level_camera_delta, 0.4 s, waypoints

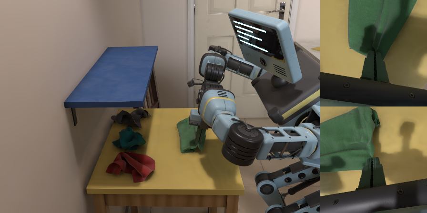R 161 656 1246, -21 98 1, 6 1 100, 2. L 122 665 1051, -22 98 1, 97 22 -6, 2. Base. Camera 715, -2 44 90, 100 5 0

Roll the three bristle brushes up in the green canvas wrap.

R510512500500500500501 L505509499500500501501 B500500500
